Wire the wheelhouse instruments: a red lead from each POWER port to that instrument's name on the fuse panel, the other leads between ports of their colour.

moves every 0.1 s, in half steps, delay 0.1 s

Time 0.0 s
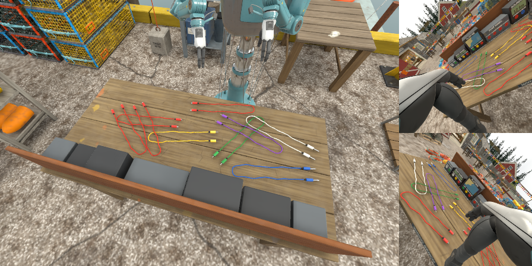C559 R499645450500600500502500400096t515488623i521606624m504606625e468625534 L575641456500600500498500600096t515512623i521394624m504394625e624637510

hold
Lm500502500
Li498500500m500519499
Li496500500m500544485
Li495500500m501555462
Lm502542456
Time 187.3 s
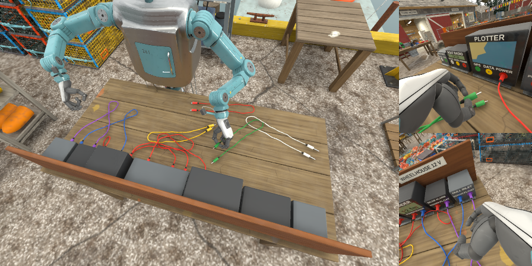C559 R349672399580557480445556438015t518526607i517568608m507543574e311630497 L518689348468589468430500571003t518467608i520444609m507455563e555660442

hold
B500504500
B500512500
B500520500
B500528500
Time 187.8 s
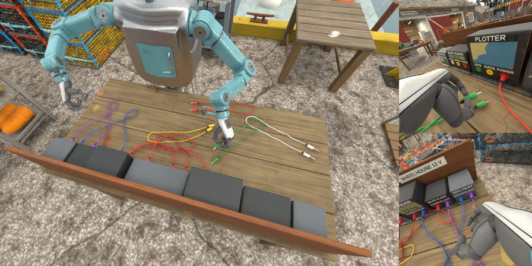C559 R352672398580557479445556438015t518526607i517568608m507543574e316630495 L521688347468589468430501571003t518467608i520444609m507455563e559660441

B501536500
B501543500
B500549500
B500555500
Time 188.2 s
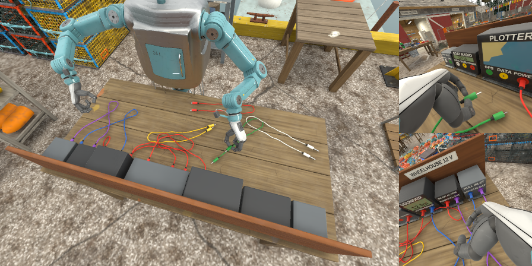C559 R368672393580557480445556438015t518526607i517568608m507543574e334630490 L538689342468589468430500571003t518467608i520444609m507455563e577660436

B501559500
B501563500
B501566500
B501567500
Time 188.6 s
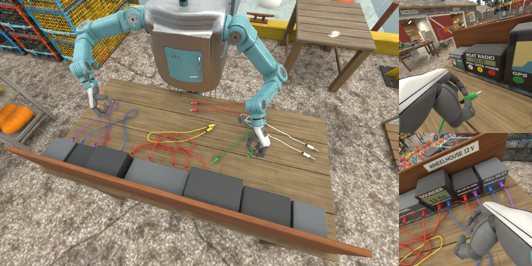C559 R398672385580557480445556438015t518526607i517568608m507543574e361630483 L568689334468589468430500571003t518467608i520444609m507455563e604660429

B500568500
B500568500
B501566500
B501563500
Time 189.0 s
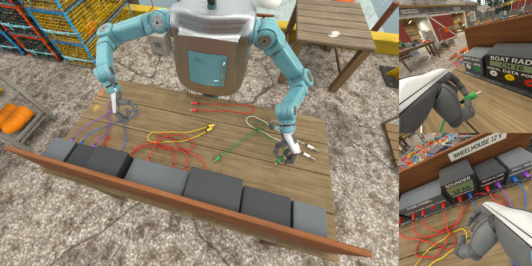C559 R425672378580557479444556438015t518526607i517568608m507543574e390630475 L594689327468589468430500571003t518467608i520444609m507455563e634660420

B501560500
B500555500
B500550500
B500544500
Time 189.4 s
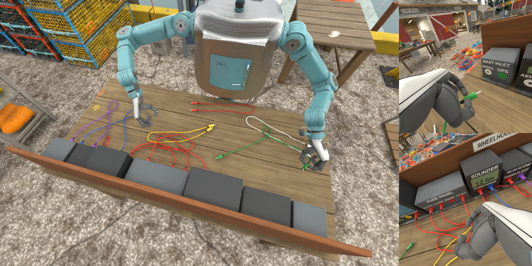C559 R450672371580557480444556438015t518526607i517568608m507543574e415630468 L619689320468589468430500571003t518467608i520444609m507455563e658660414

B501537500
B501529500
B500521500
B500513500
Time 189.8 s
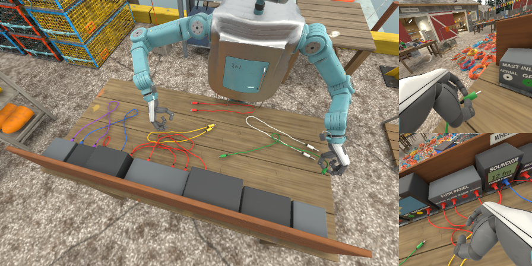C559 R466672366580557480444556438015t518526607i517568608m507543574e428630464 L635689315468589468430500571003t518467608i520444609m507455563e671660410

hold
hold
hold
hold
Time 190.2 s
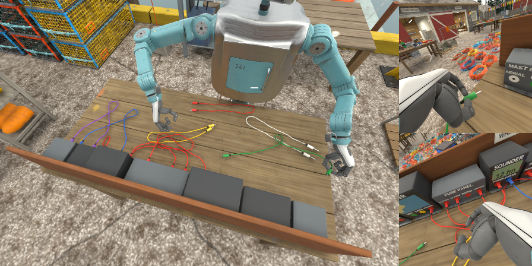C559 R466672366580557480445556438015t518526607i517568608m507543574e429630464 L636689315468589468430500571003t518467608i520444609m507455563e672660410

hold
hold
hold
L486502498506492504500
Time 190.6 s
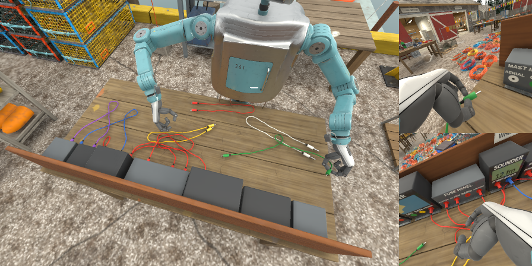C559 R467672366580557480445556438015t518526607i517568608m507543574e429630464 L636689315468589468430500571003t518467608i520444609m507455563e672660410

L468508495516484509500
L446512490523472517500
L428514488531464523500
L420514485533462527500
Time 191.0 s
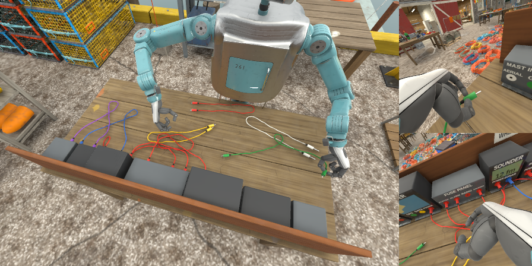C559 R467672366580557480444556438015t518526607i517568608m507543574e429630464 L628691314464590474420485559003t518467608i520444609m507455563e660666399

L418514485531462531500t501486491i502514491
L418516485527462533500t501483489i502516489
L423520483523464533500t502481488i503518488
L435528474517472527500t502478486i504520486
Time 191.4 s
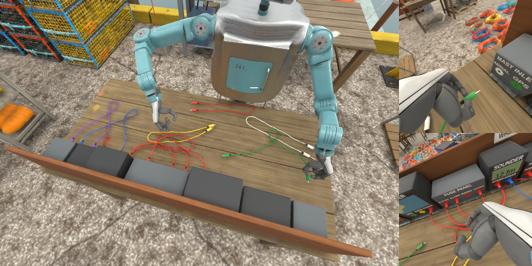C559 R467672366580557480444556438015t518526607i517568608m507543574e429630464 L610694311450585481415456529003t518467608i519444609m507455563e640670387

L453536462511482518500t503476484i505521484
L472534453506492510500t503474481i505523481
L484528449
L493516458
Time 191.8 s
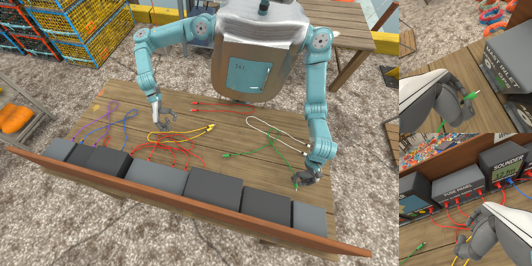C559 R467672366580557480444556438015t518526607i517568608m507543574e429630464 L600701301442579482419444515003t518467608i519444609m507455563e631668381

L497506470
L499500484t502476483i505522483
Lt502479486i504519486m500500499
Lt501483489i503516489m500500498
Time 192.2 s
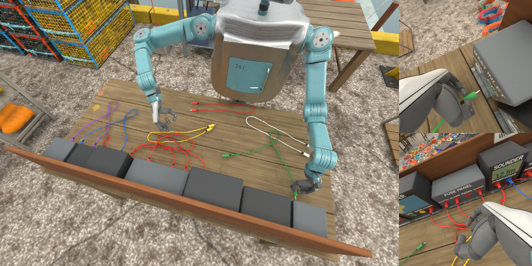C559 R467672366580557480444556438015t518526607i517568608m507543574e429630464 L600702297442579482419444516002t518467608i519444609m507455563e629666378

Lt500487492i502512492
Lm499500500
Lm500500501
hold
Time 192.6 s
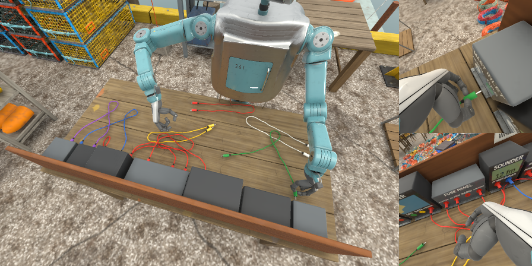C559 R467672366580557480444556438015t518526607i517568608m507543574e429630464 L600702297442579481418444516002t516466607i524444609m506455561e629666378

hold
L498502496500504500500
L498502492502510500500
L496500486504514500500t504487493
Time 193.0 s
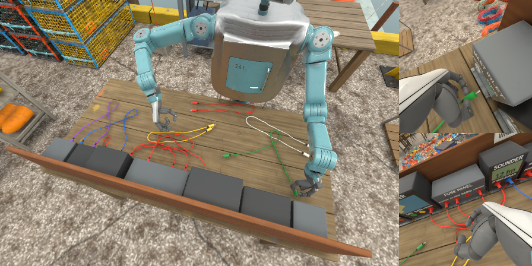C559 R467672366580557480444556438015t518526607i517568608m507543574e429630464 L599702297442579483419444517002t515466607i524444609m507455562e629665377

L495500482504514498500
L496500486502510500500
L498498492500504500500
L500500496
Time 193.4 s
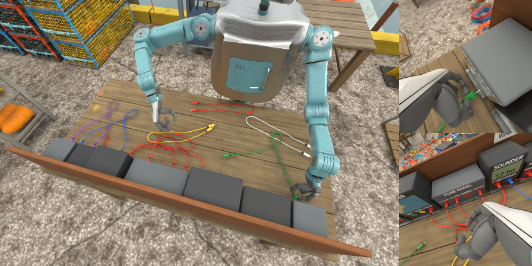C559 R467672366580557480444556438015t518526607i517568608m507543574e429630464 L599702294441580490420444523002t516466607i524444609m507455562e628663374

Lt505487493i498512492m500500501
hold
hold
hold
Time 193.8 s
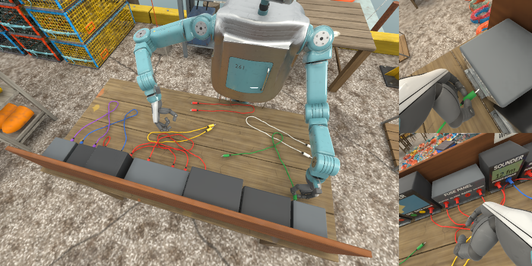C559 R467672366580557480445556438015t518526607i517568608m507543574e429630464 L599702293441580489420444523003t519467608i518444609m507455563e628662374

L494486514496504494500e512506508
L485474532490508488500
L474464557483514477500
L463460577477518469500t501484491i503514491
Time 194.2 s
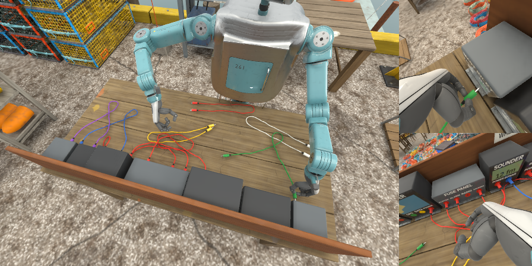C559 R467672366580557480445556438015t518526607i517568608m507543574e429630464 L597699298446583488418451529003t520467608i518444608m507455563e630666378

L457474589471522467500t501481489i504516489
L457496593469524467500t501479487i504518487
L459524589467524469500t502477485i505520485e528532559
L461544581469524475500t502475483i506522483e528526557
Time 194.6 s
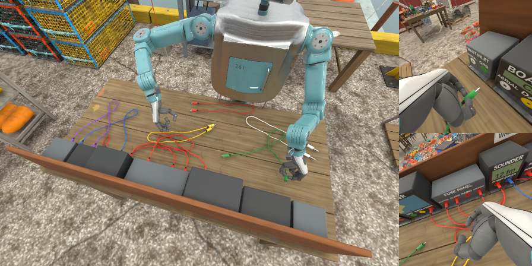C559 R467672366580557480445556438015t518526607i517568608m507543574e429630464 L589695316464590475415480550003t520467608i519444609m507455563e635673389

L470546563477520481500t502474482i506523482
L479536541484514489500t501477485i505520485m500500499
L489520520492506496500t501481488i504517488
Lt500485491i503513491
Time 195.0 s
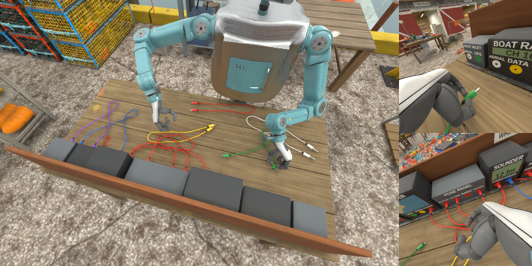C559 R467672366580557480445556438015t518526607i517568608m507543574e429630464 L583704327472589464421500562003t520467608i519444608m507455562e638677397

Lt500487492i503512492
Lt499487492
hold
L500506500
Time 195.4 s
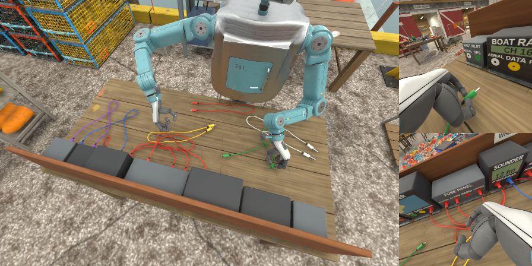C559 R467672366580557480445556438015t518526607i517568608m507543574e429630464 L583704328471589464421499562003t520467608i518444608m507455562e638677397

L500518500
L500530500
L500536500
L500532500
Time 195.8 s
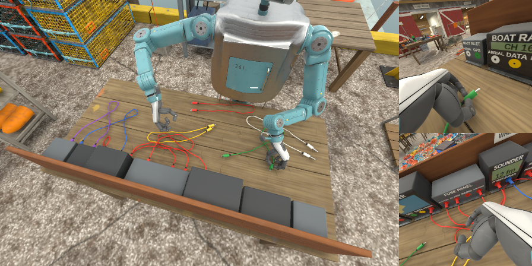C559 R467672366580557480444556438015t518526607i517568608m507543574e429630464 L583708328471589465421499561003t519467608i518444609m507455562e638677399

L500520500
L500510500
hold
Lt499486492i503513491m500500501
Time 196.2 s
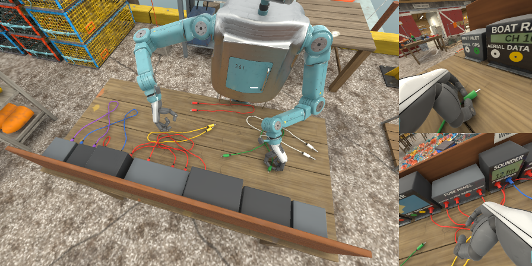C559 R467672366580557479444556438015t518526607i517568608m507543574e429630464 L583712327471589464421499562003t519467607i518444608m507455562e638678400

Lt500483490i504515489
Lt500481488i504517487
Lt500484491i503514491
Lt500494497i501505497
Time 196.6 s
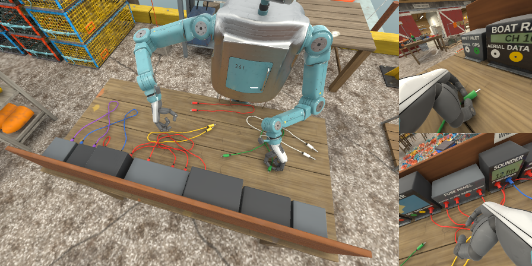C559 R467672366580557480445556438015t518526607i517568608m507543574e429630464 L583712327471589464421499562003t519467607i519444608m507455563e638678400

Lt500501500i500499500
Lt500502500
Lt500503500i500498500
Lt500503500i500497500
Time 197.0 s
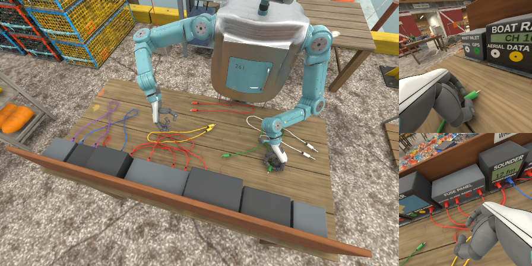C559 R467672366580557480445556438015t518526607i517568608m507543574e429630464 L583712327471589465421499562005t519469607i519443608m507455563e638678400

Lt499506500i499492500m500501501
Lt498507500i498490500m500501505
Lt498505499i499492499m500501506
Lt499501499i500496499m500500506
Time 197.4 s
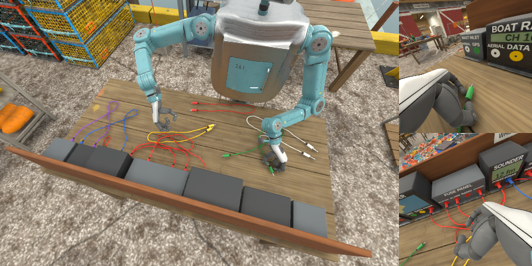C559 R467672366580557480445556438015t518526607i517568608m507543574e429630464 L583712327471589465421499562017t518476607i517433608m507456567e638678400

Lt500498499m500500506
Lt500498500m500501505
hold
Li500501500
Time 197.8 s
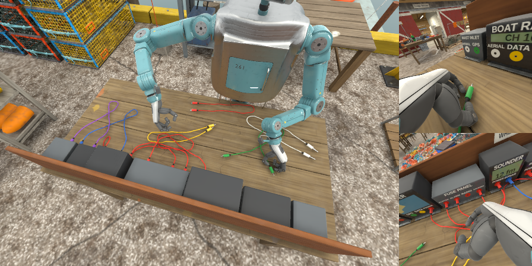C559 R467672366580557480445556438015t518526607i517568608m507543574e429630464 L583712327471589465421499562015t518474606i518432607m507457573e638678400

hold
hold
L502498500
L504490504m499500501
L510476512e514494498
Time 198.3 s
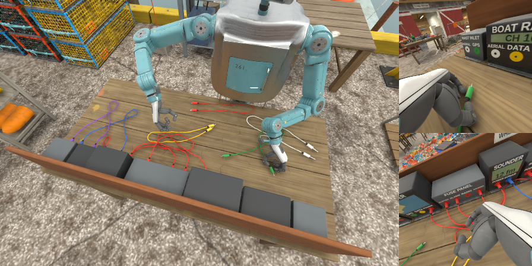C559 R467672366580557480445556438015t518526607i517568608m507543574e429630464 L584710328471589465421499562014t518474607i518433607m506457574e638678400

L525452533e534490505
L540434549
L542436553
L535450543500500498500
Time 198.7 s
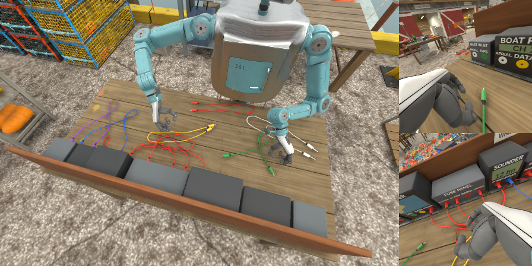C559 R467672366580557480445556438015t518526607i517568608m507543574e429630464 L591698338471589464421499562014t517474607i518433607m506457574e647676402

L519472525
hold
hold
hold
L480496503500510500500
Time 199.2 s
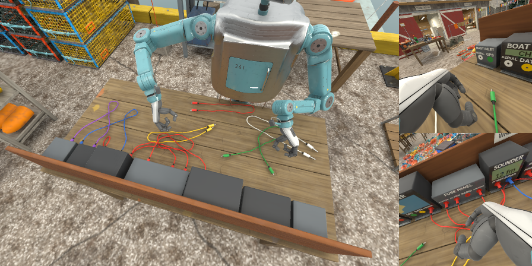C559 R467672366580557480445556438015t518526607i517568608m507543574e429630464 L593696340472589464421500562014t517474607i518433607m506457574e649675403

L456492507500520500500
L426490509500532500500e475502477
L402488513500540500500e465502471
L389492514500546500500e457504471
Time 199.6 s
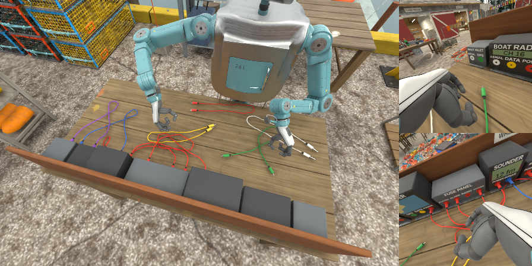C559 R467672366580557480444556438015t518526607i517568608m507543574e429630464 L581694341466589470433500574014t517474607i518433607m506457574e643676399

L385498516500548502500e455504472
L387506516500548502500e457502475
L393510514500546502500e457500477
L416510511500538500500
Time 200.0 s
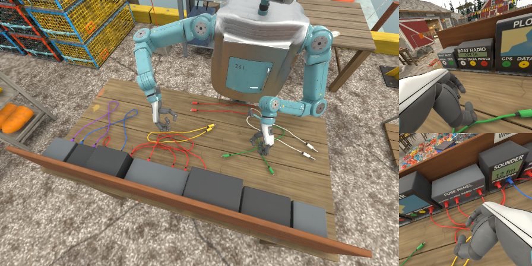C559 R467672366580557480444556438015t518526607i517568608m507543574e429630464 L554695346457589484466500594014t517474607i518433607m506457574e634676394

L442508508500526500500
L470506505500514502500
L490502502
hold
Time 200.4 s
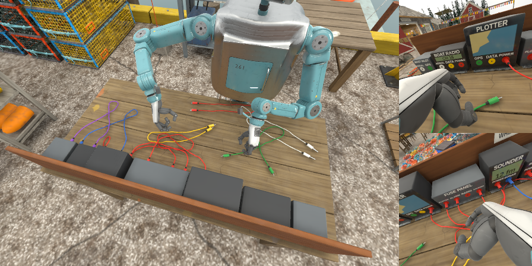C559 R467672366580557480444556438015t518526607i517568608m507543574e429630464 L546696347456589490478500598014t517474607i518433607m506457574e630676392

hold
L486516496500502500500
L468532491500506500500
L448550486500508500500
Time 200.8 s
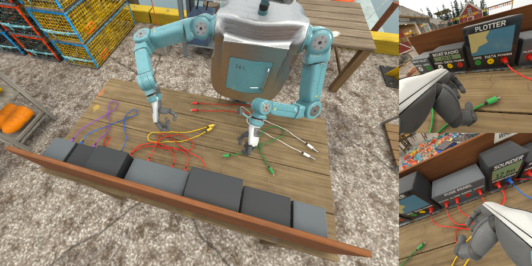C559 R467672366580557479444556438015t518526607i517568608m507543574e429630464 L543699346455589491480500598014t517474607i518433607m506457574e628676392

L438562486500510500500e458502495
L444558488500508500500e462500495
L460546491
L478532495500502500500
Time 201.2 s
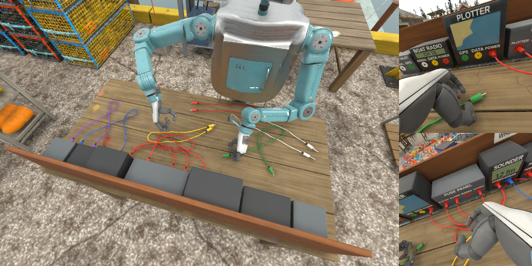C559 R467672366580557480444556438015t518526607i517568608m507543574e429630464 L532710344455589493485500599014t517474607i518433607m506457574e620677392

L490520500
hold
hold
hold
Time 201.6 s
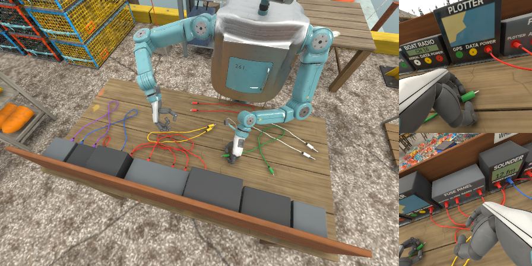C559 R467672366580557480444556438015t518526607i517568608m507543574e429630464 L530713344455589493485500599014t518474606i518433607m506457574e619677392

Lt500495500i500505500
hold
Li500505500
Li501505500
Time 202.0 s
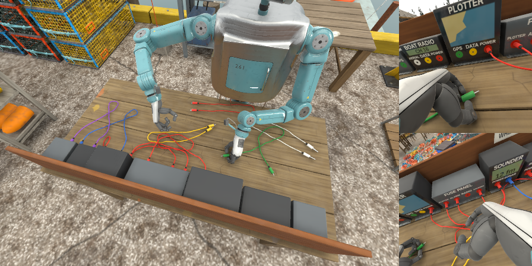C559 R467672366580557480445556438015t518526607i517568608m507543574e429630464 L530713344455589493485500599008t518469606i518437608m506457574e619677392

Li501505500
Lt500498500i501505500
Lt499497500i500505500
Lt500498500i499500500
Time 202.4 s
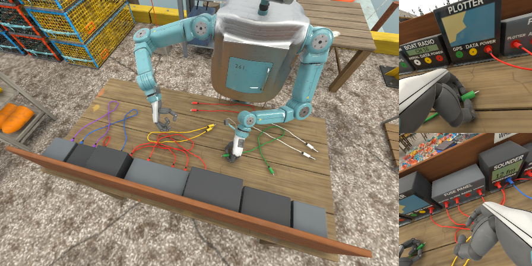C559 R467672366580557480445556438015t518526607i517568608m507543574e429630464 L530713344455589493485500599003t518468606i519442608m506457574e619677392

Lt500493496i501508495m500500499
Lt502484491i504515490m501500497
Lt502481489i504518488
Lt502485492i503514491m500500497
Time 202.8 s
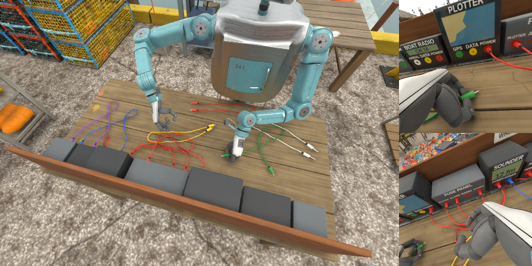C559 R467672366580557480445556438015t518526607i517568608m507543574e429630464 L530713344455589493485500599001t518466605i519443607m507457572e619677392

L500498500t501488495i502512494m500500497
L500490500t501491496i502510495m500500497
L500474498i500511495m500500497
L504450498t502490495m500500497
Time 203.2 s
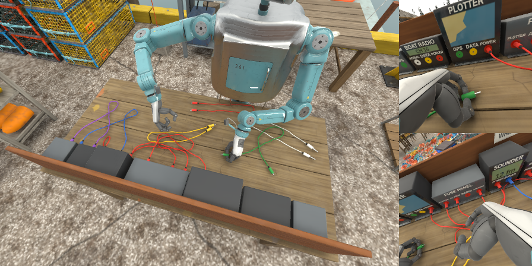C559 R467672366580557480445556438015t518526607i517568608m507543574e429630464 L530712344455589493485500599001t517466606i522443607m506457569e619677392

L506440500
L506446502m500500497e505490484
L504462500
L502482500
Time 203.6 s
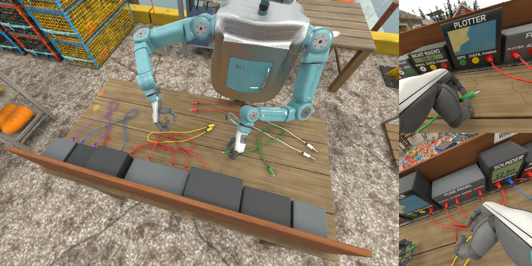C559 R467672366580557479445556438015t518526607i517568608m507543574e429630464 L532701344455589493485500599001t517466606i519443608m506457565e619675389

Lm500499498
hold
hold
hold
L520490491506490500500
